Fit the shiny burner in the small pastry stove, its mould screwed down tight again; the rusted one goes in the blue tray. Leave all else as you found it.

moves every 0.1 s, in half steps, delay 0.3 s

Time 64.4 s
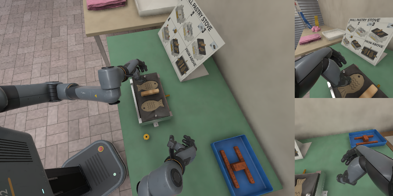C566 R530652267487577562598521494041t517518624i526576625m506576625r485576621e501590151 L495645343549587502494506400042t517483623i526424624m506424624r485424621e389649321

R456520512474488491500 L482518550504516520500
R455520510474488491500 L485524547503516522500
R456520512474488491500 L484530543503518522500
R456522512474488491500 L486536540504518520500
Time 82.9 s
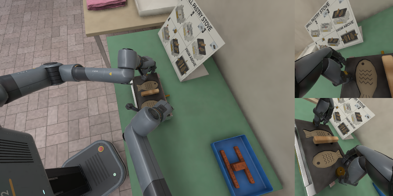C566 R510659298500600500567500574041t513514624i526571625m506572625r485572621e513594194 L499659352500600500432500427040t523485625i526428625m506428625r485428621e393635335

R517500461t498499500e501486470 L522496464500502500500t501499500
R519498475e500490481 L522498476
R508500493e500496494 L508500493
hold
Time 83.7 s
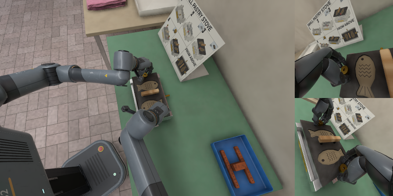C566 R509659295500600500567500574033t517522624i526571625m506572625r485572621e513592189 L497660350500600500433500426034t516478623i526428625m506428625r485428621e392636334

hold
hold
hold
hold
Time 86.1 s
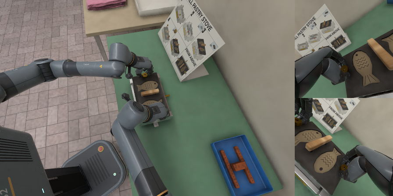C566 R508660296500600500591500542018t516531623i525563624m506568625r486562621e512597197 L497659350500600500409500459019t518470623i525434624m506435624r486439621e386633337

R503498497t504516495i499492497m500492497 L501498497500502500500t499483495i499511497m500505498
R503498495498502501500t501505499i500497499m500497499 Lt500494498i500504499m500502499
Rt500499500i500501500m500501500r500501500 Lt500501500i500499500m500499500r500499500
R503496495500502500500t500499500i500501500m500501500r500502500 L501496497t500501500r500498500
R503492495t500499500i500502500m500502500r500503500e501490502 L501490497t500501500i500498500m500498500r500497500
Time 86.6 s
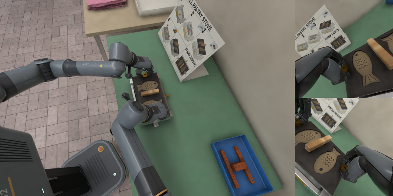C566 R508659296500600500591500541018t516531623i525563624m506568625r486562621e512597198 L497659350500600500409500459019t518470623i525434624m506435624r486439621e386633337

R503488495t500499500i500502500m500503500r500503500 L499482498t500501500i500497500m500498500r500497500
R501478497503500501500t500494500i500505500m500506500r499507500 L496472501496496499500t500506500i501494500m500494500r499493500
R503468497505502503500t501487500i501512500m500510500r499513500 L491466505492492496500t499513500i501489500m500488500r499485500
R507468489510506505500t501487500i501512500r499513500 L482466510487484492500i501490500m500489500
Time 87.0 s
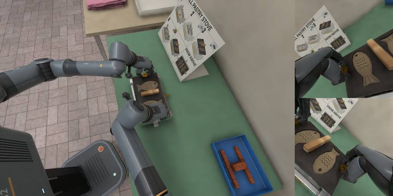C566 R509658295500600500592500540024t516528623i525567624m506570625r486565621e512595197 L497658349500600500408500460024t518473623i525432624m506433625r486437621e387633338

R512470486516510510500 L473472513482478489500t499508500i501495500r499490500
R517474482520512510500 L469476514479476486500
R521474479525514511500 L469478514476476485500
R520478477525516513500 L469480514477474486500
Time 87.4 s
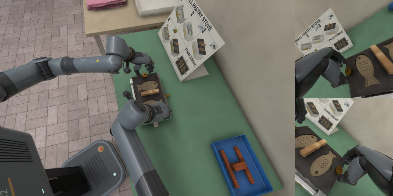C566 R510652293497600506593500537047t516516623i526579624m506580625r485578621e513594191 L495651350505600493412501452047t517484623i527421624m506421625r485423621e384633338

R522480476525516513500e492492442 L471480514477474486500e467512494
R522480476525516513500 L473480513476476485500
R522478476525516513500 L471480514476476485500
R522478476525516513500 L469480514477474486500
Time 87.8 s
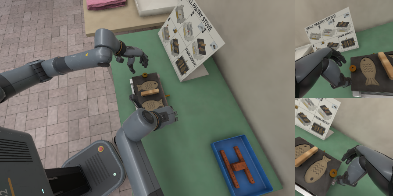C566 R514647290490596524596503527050t516513623i527580624m506581625r484580621e512593179 L488646353519596478423500436049t517486623i527421624m506420625r484420621e376636336

R521478479525514513500 L468480512477474486500
R521478479525514513500 L470480512477474486500
R520480477525516513500 L470480512477474486500
R520480477525516513500 L470482512479476486500
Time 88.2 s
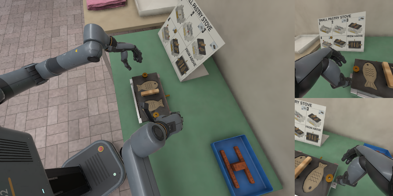C566 R518643286485590541598508518050t516513623i527580624m506581625r484580621e510592170 L483642355533589468435496424049t517486623i527421624m506420625r484420621e371639334

R519480479527516512500 L468482512476476485500
R519480479525516513500 L468480512476474485500i500499500
R521480479525514511500 L470480512477474486500
R519482479525514511500 L472482511479476486500
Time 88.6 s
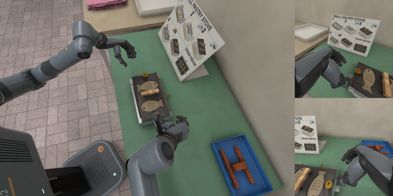C566 R523637282482577561598516508050t516513623i527580624m506581625r484580621e505590158 L476637358551577460451488414049t517486623i527421624m506420625r484420621e365645328

R515484482520512510500 L474484510479478488500
R510488486515510508500 L479488507484482490500
R508492491510506505500 L487492504490488495500
R505496496505504503500 L494496502495494497500
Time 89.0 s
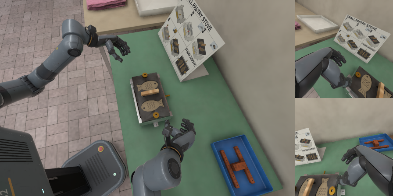C566 R527633278483563576597525501050t516513623i527580624m506581625r484580621e501589151 L470632360566563459466477409050t517486623i527420624m506420625r484420621e362649322

hold
hold
hold
hold
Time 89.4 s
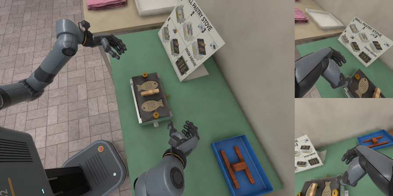C566 R529631276485557580596528498050t516513623i527580624m506581625r484580621e500588149 L468631361572557460472472408050t517486623i527420624m506420625r484420621e362650321

hold
hold
hold
hold
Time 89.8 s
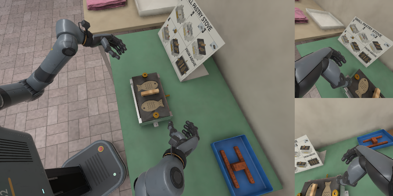C566 R529631276485557580596528498050t516513623i527580624m506581625r484580621e500588149 L468631361572558460472472408050t517486623i527420624m506420625r484420621e362650321

hold
hold
hold
hold
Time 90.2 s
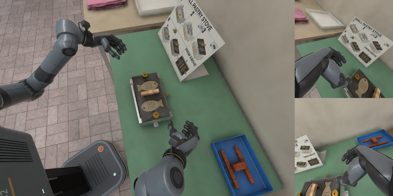C566 R529631276485558580596528498050t516513623i527580624m506581625r484580621e500588149 L468631361572558460472472408050t517486623i527420624m506420625r484420621e362650321

done
